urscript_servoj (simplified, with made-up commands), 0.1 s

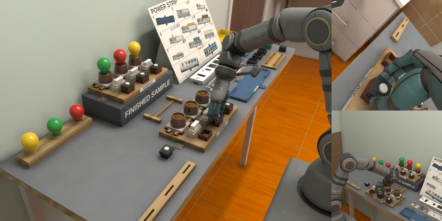R joints 18 18 -11 105 36 79 -131, 400 -73 47, 1 -1 -100, 3 100 -1, 29, tips 13 18 104, 20 59 105, 5 60 105. Torso joints 411. Base. Camera 119 680 578, 44 -71 -54, -85 -53 0
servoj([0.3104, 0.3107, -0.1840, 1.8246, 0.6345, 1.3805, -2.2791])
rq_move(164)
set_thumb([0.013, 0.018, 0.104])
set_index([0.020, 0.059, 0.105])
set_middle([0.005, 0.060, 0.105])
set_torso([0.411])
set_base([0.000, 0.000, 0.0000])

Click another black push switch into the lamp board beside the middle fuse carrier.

servoj([0.3147, 0.3357, -0.1817, 1.8359, 0.6422, 1.3562, -2.3008])
rq_move(210)
set_thumb([0.016, 0.047, 0.094])
set_index([0.018, 0.043, 0.100])
set_middle([0.005, 0.046, 0.100])
set_base([0.000, 0.000, -0.0001])
